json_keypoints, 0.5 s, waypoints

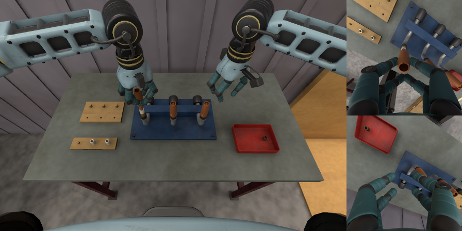R 475 -160 236, 1 1 -100, -47 88 0, 32, tips 19 -24 131, 19 24 131, -19 24 131, -19 -24 131. L 440 98 243, -1 1 -100, 51 -86 -1, 16, tips 19 15 130, 19 -17 130, -19 -4 127, -19 5 127. Base. Head 0 57. Camera 125 -1 633, 55 0 -84, 0 -100 0
{"right": {"points": [473.8, -160.9, 355.6, 486.7, -182.8, 235.5, 462.4, -137.0, 235.7], "thumb": [18.8, -23.9, 130.7], "index": [18.6, 24.1, 130.9], "middle": [-18.6, 23.8, 130.8], "ring": [-18.6, -24.1, 131.0]}, "left": {"points": [440.9, 97.4, 363.5, 449.4, 82.7, 243.3, 431.1, 113.4, 243.6], "thumb": [18.6, 15.3, 130.0], "index": [18.6, -16.7, 130.2], "middle": [-18.6, -4.2, 126.5], "ring": [-18.6, 5.2, 126.5]}, "base": [0.0, 0.0, 0.000], "head": [0.003, 0.990]}

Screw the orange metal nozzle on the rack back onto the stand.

{"right": {"points": [473.1, -227.9, 355.6, 485.7, -250.3, 235.6, 459.9, -205.5, 235.6], "thumb": [18.9, -23.7, 130.7], "middle": [-18.6, 23.5, 130.7], "ring": [-18.6, -23.3, 130.4]}, "left": {"points": [440.5, 97.9, 359.5, 445.7, 88.9, 239.4, 434.8, 107.2, 239.5], "thumb": [18.6, -13.0, 114.9], "index": [18.6, 28.0, 94.4], "middle": [-18.6, 26.1, 101.8], "ring": [-18.6, -25.2, 102.9]}, "base": [0.4, 0.2, 0.000]}
